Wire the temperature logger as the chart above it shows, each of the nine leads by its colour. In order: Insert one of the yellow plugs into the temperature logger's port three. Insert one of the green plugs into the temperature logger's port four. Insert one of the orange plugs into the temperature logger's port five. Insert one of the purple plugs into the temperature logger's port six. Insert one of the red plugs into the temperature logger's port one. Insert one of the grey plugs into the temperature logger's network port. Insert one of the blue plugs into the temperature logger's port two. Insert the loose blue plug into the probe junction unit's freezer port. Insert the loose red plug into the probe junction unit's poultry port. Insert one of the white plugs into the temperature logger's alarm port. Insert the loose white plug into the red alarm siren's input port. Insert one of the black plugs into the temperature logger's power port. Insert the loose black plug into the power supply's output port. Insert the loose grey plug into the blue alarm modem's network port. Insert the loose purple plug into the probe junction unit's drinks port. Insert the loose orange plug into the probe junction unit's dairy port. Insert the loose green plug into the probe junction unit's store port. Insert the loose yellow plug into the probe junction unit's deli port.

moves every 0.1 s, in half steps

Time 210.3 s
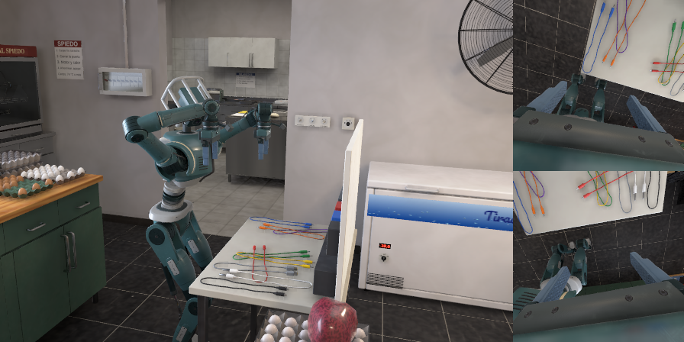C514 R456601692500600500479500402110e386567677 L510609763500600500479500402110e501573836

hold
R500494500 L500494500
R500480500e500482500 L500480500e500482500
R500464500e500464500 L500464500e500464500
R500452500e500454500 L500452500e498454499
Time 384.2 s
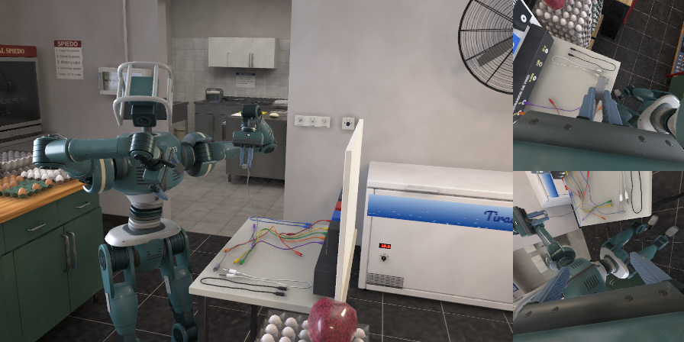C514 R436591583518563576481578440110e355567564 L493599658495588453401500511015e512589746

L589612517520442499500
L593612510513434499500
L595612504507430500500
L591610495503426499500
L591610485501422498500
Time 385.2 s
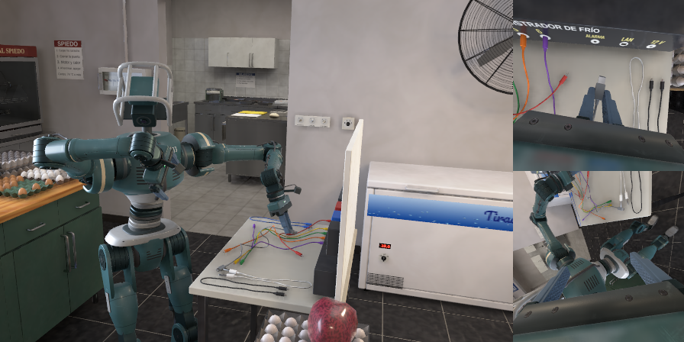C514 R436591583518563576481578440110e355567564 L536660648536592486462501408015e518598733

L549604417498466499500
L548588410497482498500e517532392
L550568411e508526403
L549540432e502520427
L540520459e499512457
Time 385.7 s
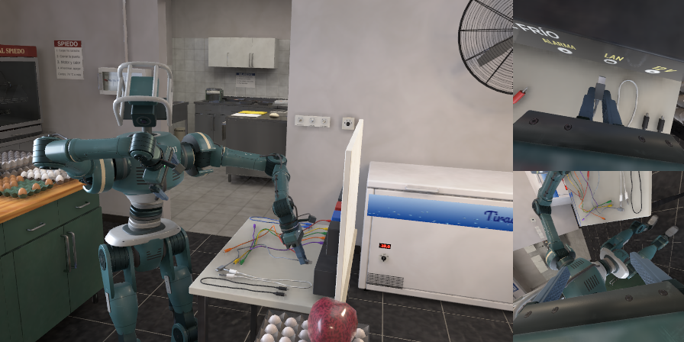C514 R436591583518563576481578440110e355567564 L547678630538592490472501404015e522606708

L527506480
hold
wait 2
L501498498
hold
hold
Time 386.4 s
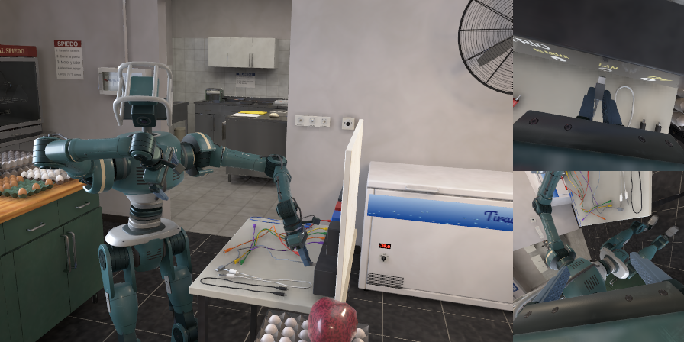C514 R436591583518563576481578440110e355567564 L551679627538592489472500404015e522607705

hold
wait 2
L505500496
L509500494499500497500
L510500492499500494500
L510500495
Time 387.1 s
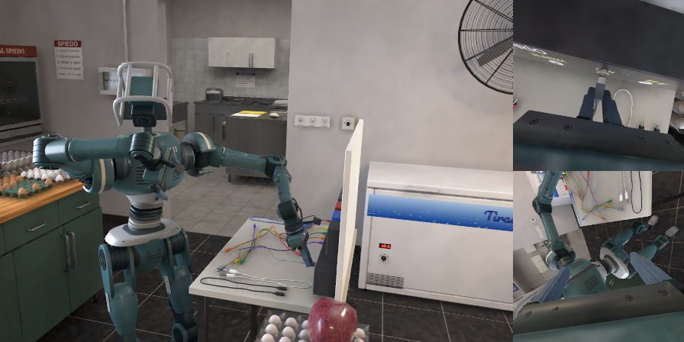C514 R436591583518563576481578440110e355567564 L552679626540591488472500404015e522607704

L512500496499500497500
L511500498
L511500498
L512498496
L513498494499500497500
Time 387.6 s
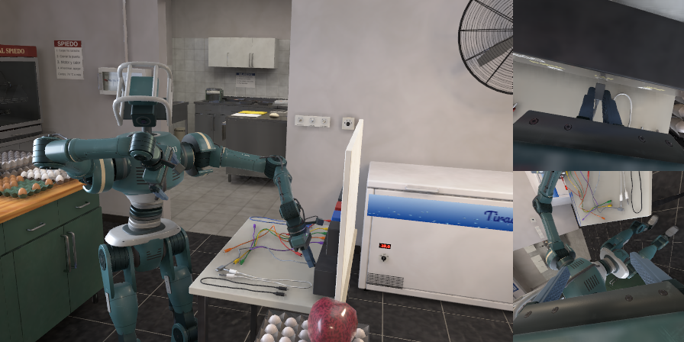C514 R436591583518563576481578440110e355567564 L554679625541591489472500404015e522607703

L516498494
L518498495498500496500
L520498494497500493500
L524498492
L527498491497500493500
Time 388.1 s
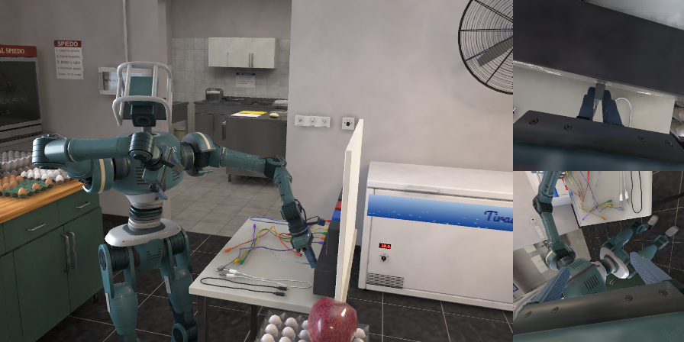C514 R435591584518563576481578440110e355567564 L556679625542590489473501404015e522607702

L523496494
L519498493
L513498494498502496500
L509498497498502499500
L504498498499500502500
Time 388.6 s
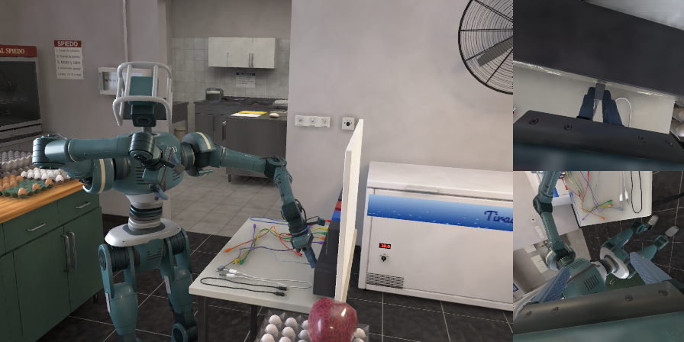C514 R436591583518563576481578440110e355567564 L556679625542590489472501404015e522608702

L500498500501500503500
L498498499
hold
hold
L498498499500500500512
hold
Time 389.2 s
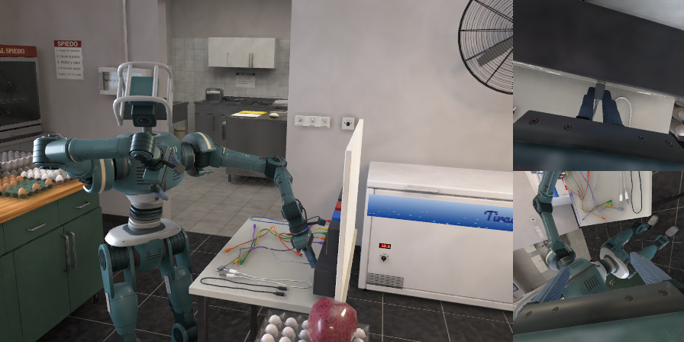C514 R436591583518563576481578440110e355567564 L556679625541590489473501404020e522607702

hold
hold
hold
hold
L492482512
L486466529
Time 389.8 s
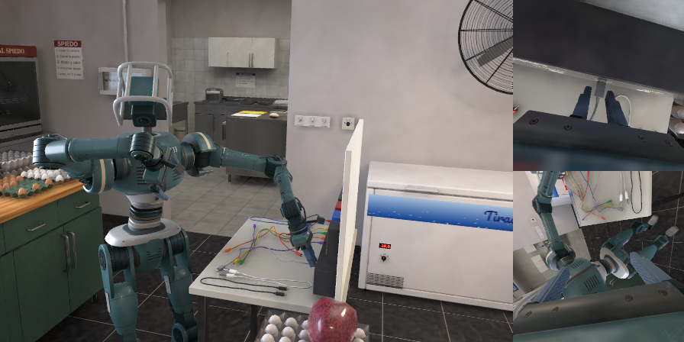C514 R436591583518563576481578440110e355567564 L556678625541590489472501404027e522607703

L487460565499502502500
L491466599499502502494e496470602
L498480622501502503500
L502492630
L505500632502502504500
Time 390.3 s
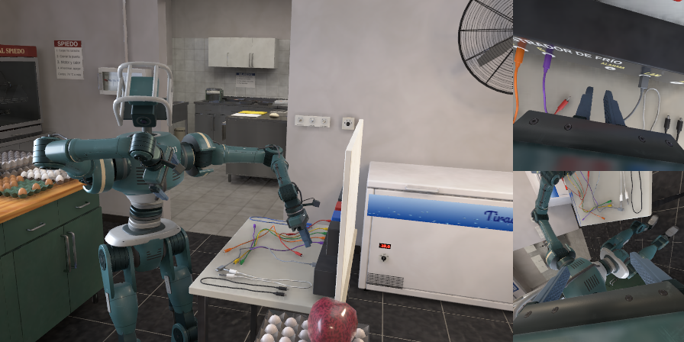C514 R436591583518563576481578440110e355567564 L554670655540591488471500404021e519601730

L505500632501502506500
L507500630501502506500
L508500629501502503500
L508502631501504503500
L509504630501504506500
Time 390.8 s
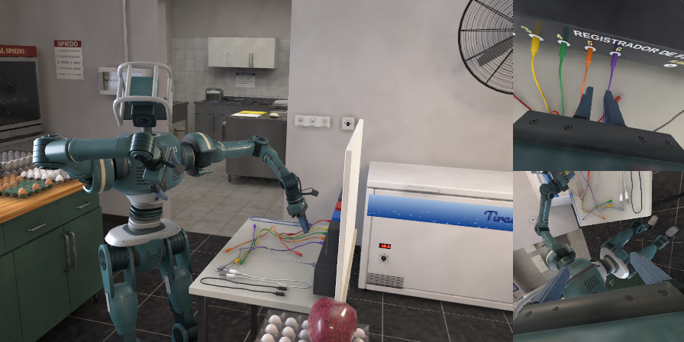C514 R436591583518563576481578440110e355567564 L557670689537592487468500405021e505596757

L512506629e436486566
L515506631502502504500e433488559
L517508630501502503500
L517510630501502503500
L516510627501504503500
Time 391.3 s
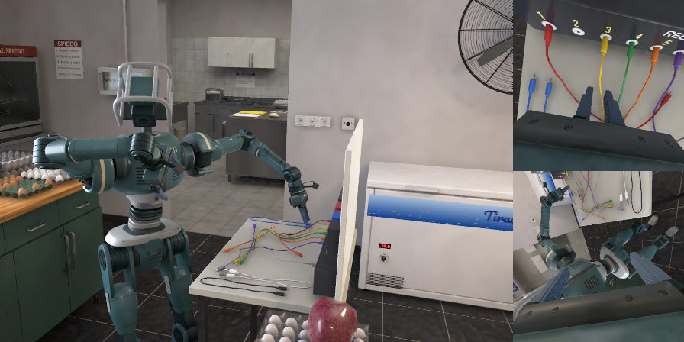C514 R436591583518563576481578440110e355567564 L561672721534593487466499406021e488592772

L516512627501504503500e464498522
L515530617501502503500e477506514
L514546604e491518506
L509552568e507514497
L504546531e513514494
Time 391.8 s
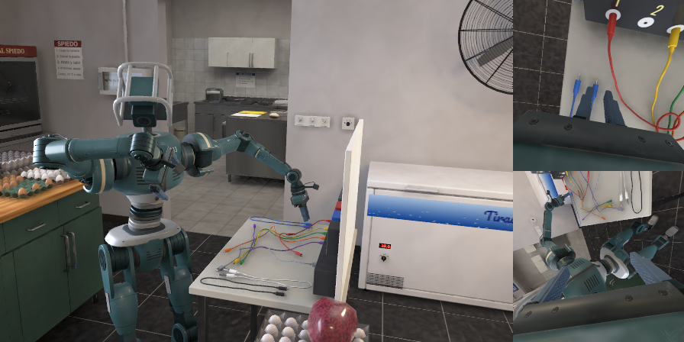C514 R436591583518563576481578440110e355567564 L565682750532594487465499406021e483594775

L500532507e510510495
L500514500e508502495
Le504496498
hold
hold
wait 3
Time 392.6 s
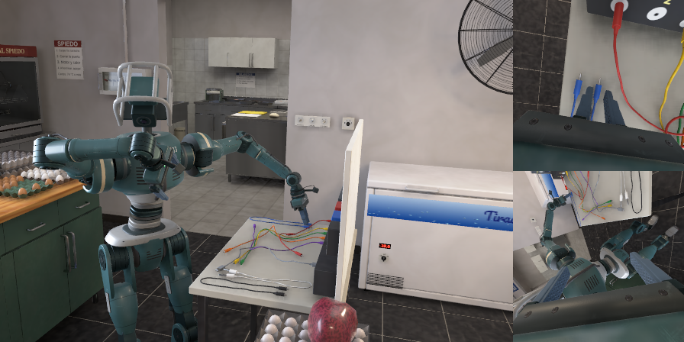C514 R436591583518563576481578440110e355567564 L565685750532594487465499406021e485594774

L500504500
L499510502502500501500
L499512502
L500512500
L500512500
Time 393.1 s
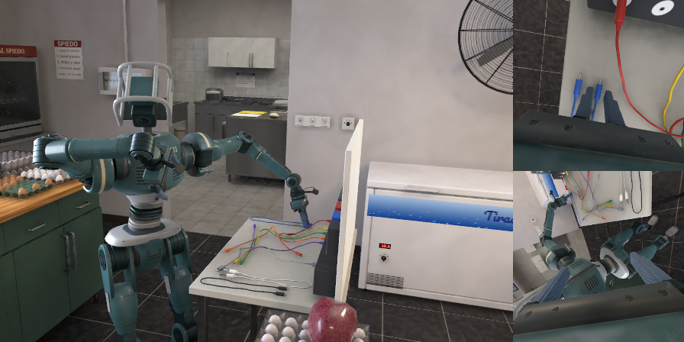C514 R436591583518563576481578440110e355567564 L564688750532594488465500406021e486595773

L500512500
L500512500
L500512500
L500510500
L500510500
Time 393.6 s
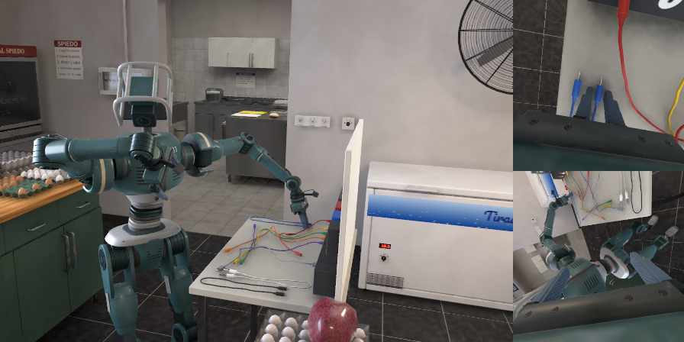C514 R436591583518563576481578440110e355567564 L565690750532594488465500406021e487595772

L500500500
hold
hold
hold
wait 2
L500500500500500500479
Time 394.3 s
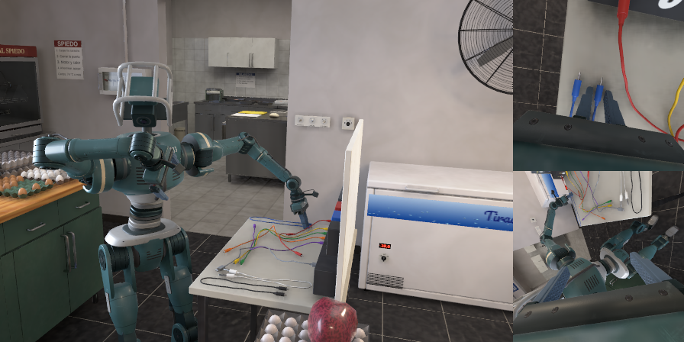C514 R436591583518563576481578440110e355567564 L565690750532594488465500406021e487595772

hold
hold
hold
hold
hold
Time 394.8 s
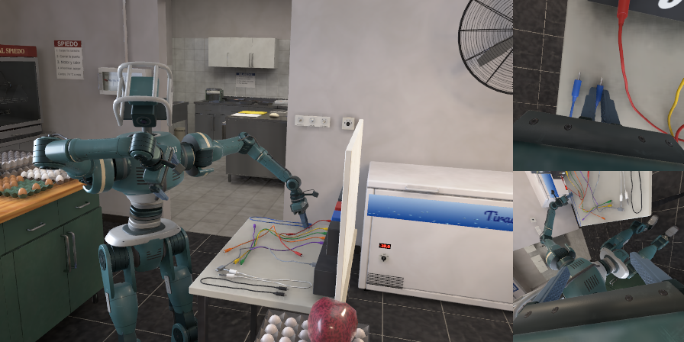C514 R436591583518563576481578440110e355567564 L565690750532594488465500406010e487595772

L500480500
L499456497
L500428486500496500500
L501414469500494500500
L508434439501492498500
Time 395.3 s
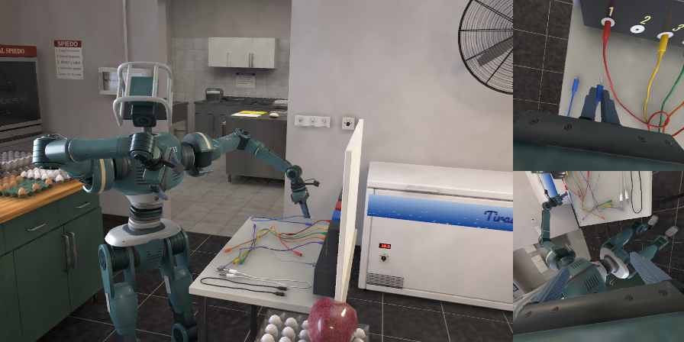C514 R436591583518563576481578440110e355567564 L564675746532594489468500405010e483591775

L520474413501492498500
L550508418500492500500
L575528443
L572528466
L552520481
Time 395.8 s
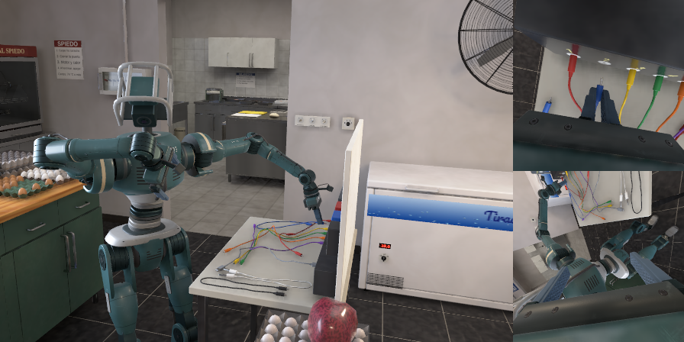C514 R436591583518563576481578440110e355567564 L579678729532594491472500404010e497594765

L526510493
L510504499
L503500502
hold
hold
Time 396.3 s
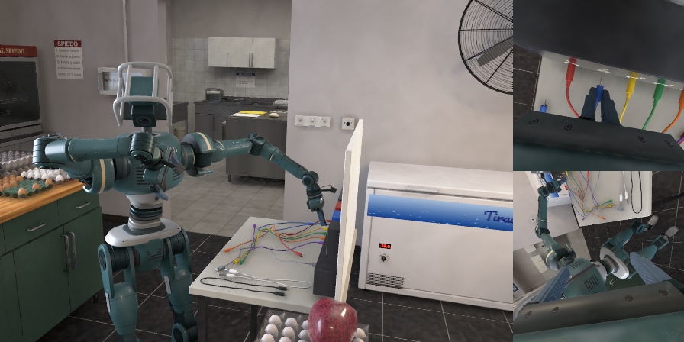C514 R436591583518563576481578440110e355567564 L581679729533594491472500404010e500595762

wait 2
L501500498
L507500497502498501500
L509500497501498503500
L511500498
L511500498
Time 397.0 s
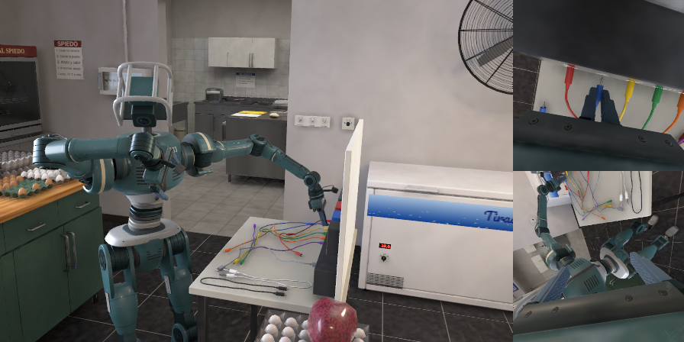C514 R436591583518563576481578440110e355567564 L583679728532594491473500404010e502595760

L511500498
L512500496
L512500496
L512498496499500497500
L513498494
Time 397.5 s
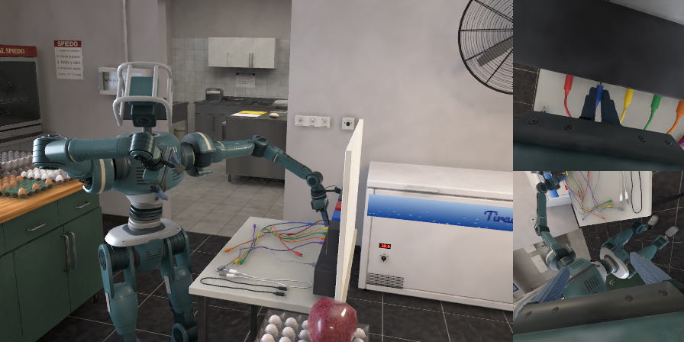C514 R436591583518563576481578440110e355567564 L585679728531595491473500404010e504596758

L516498494499500494500
L518498495
L520498494497500493500
L523498494497500493500
L523496494498500492500
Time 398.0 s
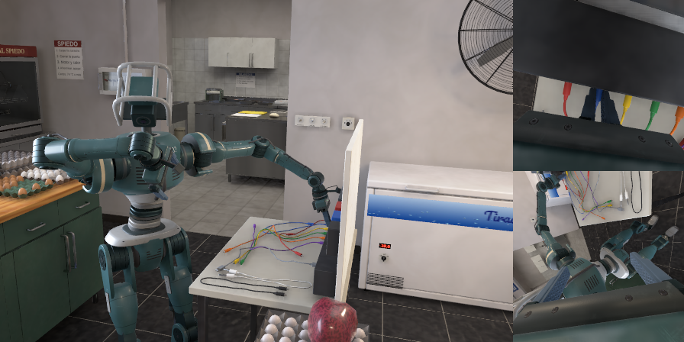C514 R435591583518563576481578440110e355567564 L587679727532594491473500404010e505597757

L526496493
L520496494
L515496495499500494500
L509498497498500496500
L504498498498500499500
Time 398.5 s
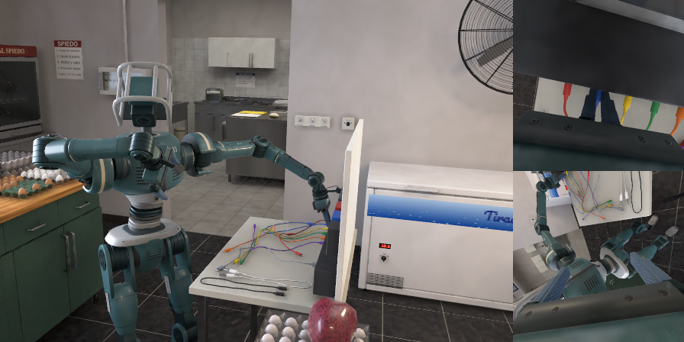C514 R435591583518563576481578440110e355567564 L587679727532594491472501404010e505597757

L501498498500500500500
hold
hold
L501498498498500499511
hold
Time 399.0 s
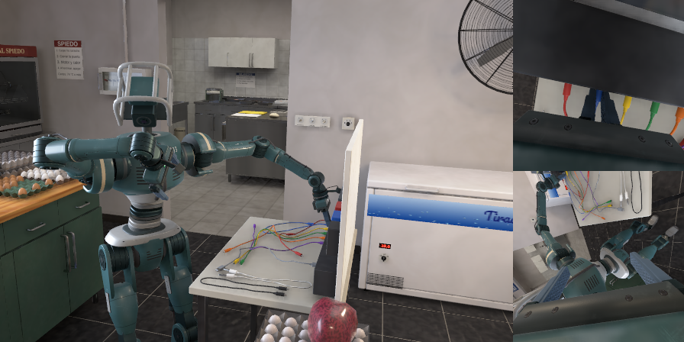C514 R436591583518563576481578440110e355567564 L587679727532594491472500404010e505596757

hold
hold
hold
hold
hold
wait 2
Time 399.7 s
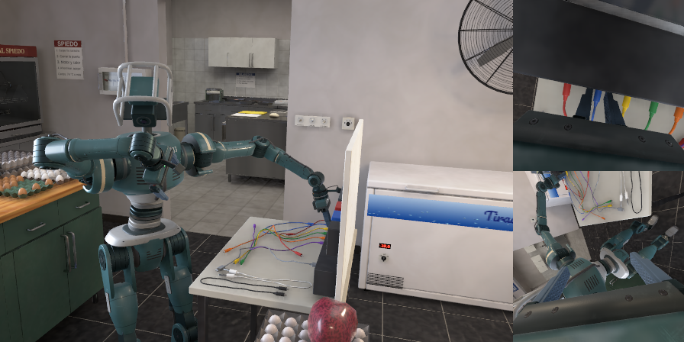C514 R436591583518563576481578440110e355567564 L587679727532594491472500404021e505596757

hold
L490480505
L478462516
L457458544e449490553
L441466574e430490564
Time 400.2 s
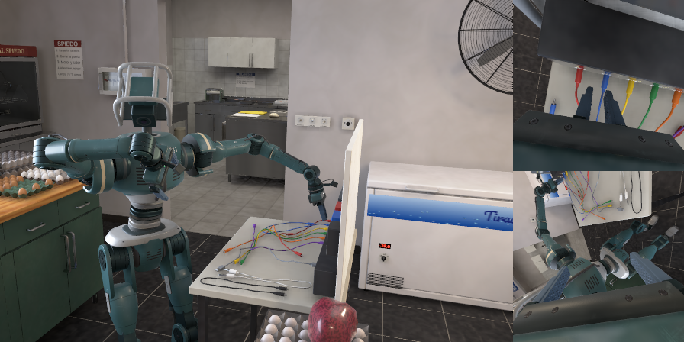C514 R436591583518563576481578440110e355567564 L582673731532594491472500404021e499595763

L439484599e425490561
L447504608e434492548
L465536599
L482560584
L495564552
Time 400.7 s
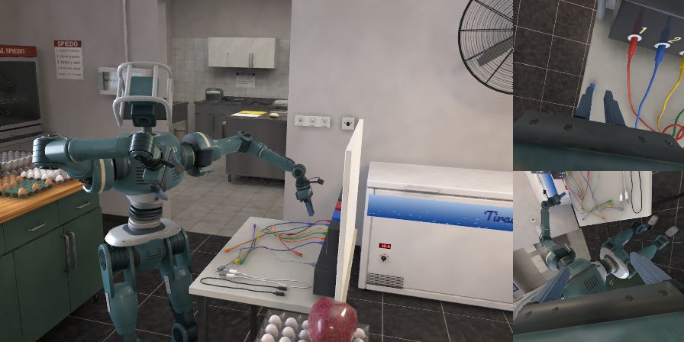C514 R436591583518563576481578440110e355567564 L571679759532594491472500404021e485594774

L499552523
L500530504
hold
L500502500
hold
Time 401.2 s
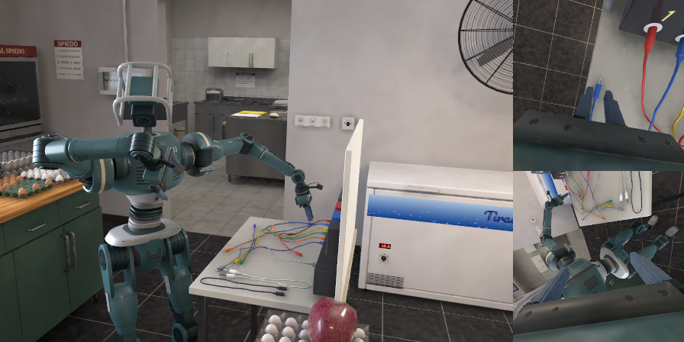C514 R436591583518563576481578440110e355567564 L571684760532594491472501404021e487596772

hold
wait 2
L498500499498500499497
L497504501498502499497
L494508501500504500500
L493510503500504500500
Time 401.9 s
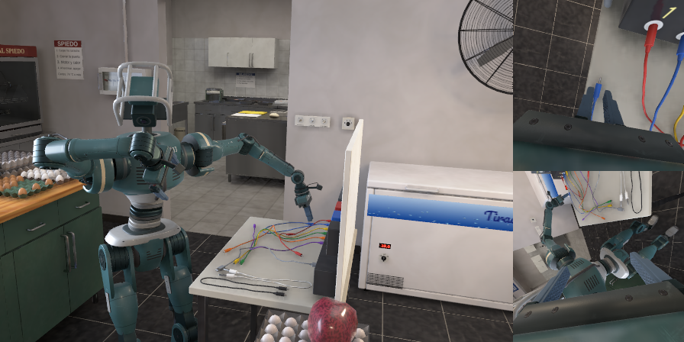C514 R436591583518563576481578440110e355567564 L571685760533594490471500404018e487596773

L493510503498504499500
L496510502498504499500
L497510501
L500510500
L500510500
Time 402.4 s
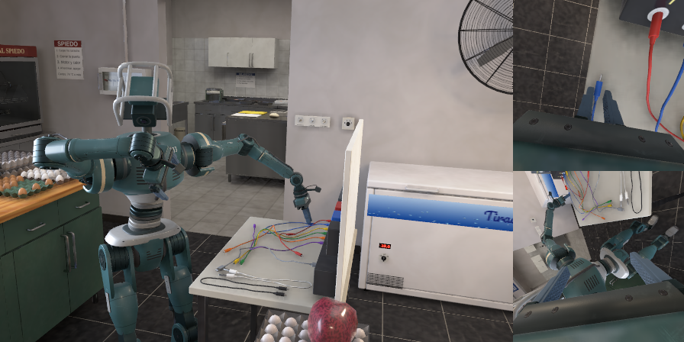C514 R436591583518563576481578440110e355567564 L569688761533594489469500405018e487597773

L500512500
L500512500
L500512500
L500512500
L500512500
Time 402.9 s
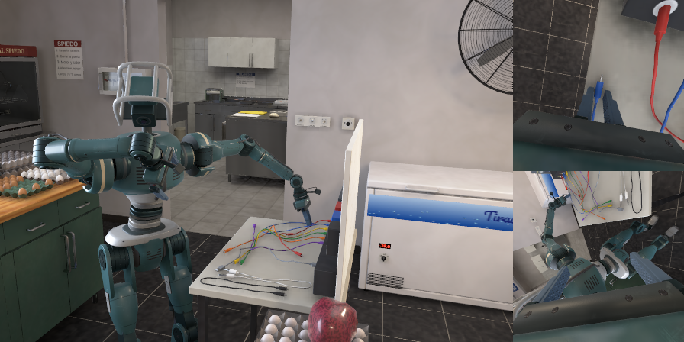C514 R435591583518563576481578440110e355567564 L569690761533594489469500405018e488598772

L500500500
hold
hold
hold
hold
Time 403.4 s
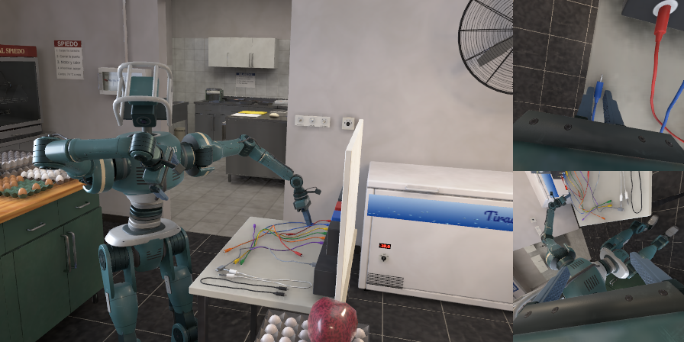C514 R436591583518563576481578440110e355567564 L569690761533594489469500405018e488598772

hold
L500500500500500500482
hold
hold
hold
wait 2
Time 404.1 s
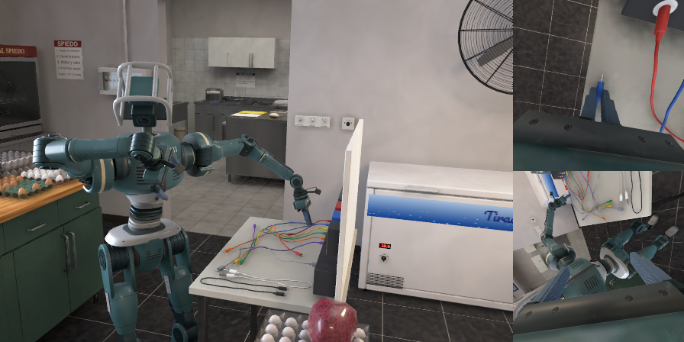C514 R436591583518563576481578440110e355567564 L569690761533594489469500405010e488598772

L499478497
L497452491
L488426474
L479410451
L472412425500498500500e466464516
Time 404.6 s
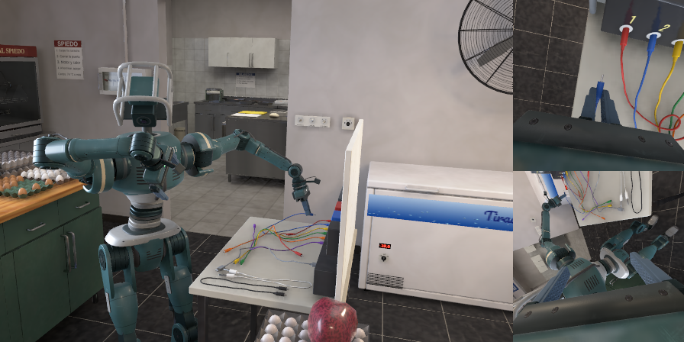C514 R436591583518563576481578440110e355567564 L566674753533594489469500405010e482592775

L466422409e474476512
L461432399
L458436395500498500500
L458440395
L460440396
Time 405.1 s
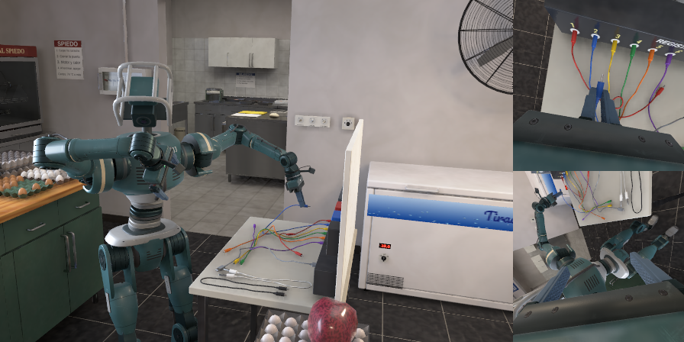C514 R436591583518563576481578440110e355567564 L555656726533594490470500404010e479586777

L460440396e520504491
L462440397500498500500e535512482
L471442393
L488448393
L537470410499498502500
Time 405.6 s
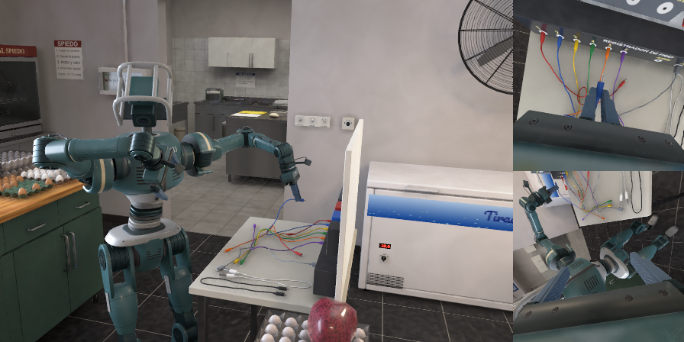C514 R436591583518563576481578440110e355567564 L549640698534594490471500404010e490588770

L583492427
L608510451
L611514464
L589510476
L562506485
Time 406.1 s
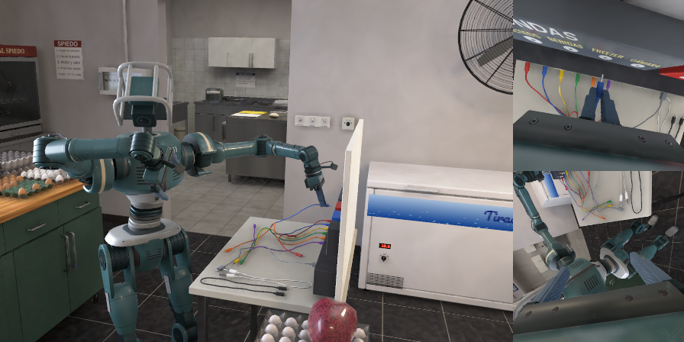C514 R436591583518563576481578440110e355567564 L573642686532594490472499404010e508595752

L532502494
L513502499501500498500
hold
hold
hold
L504500500
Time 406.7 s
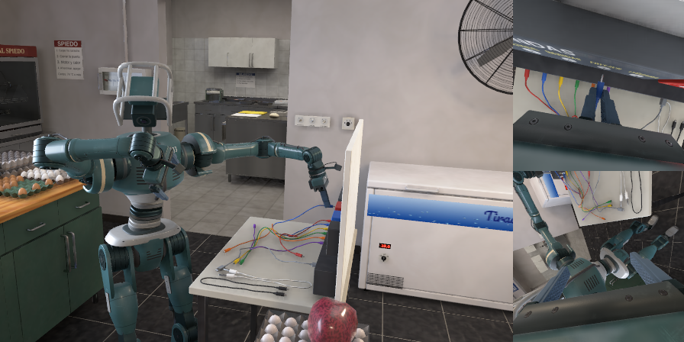C514 R436591583518563576481578440110e355567564 L576643686533594491472500404010e510596750

L508500498
L511498498499500497500
L511498498
L511500498
L511500498
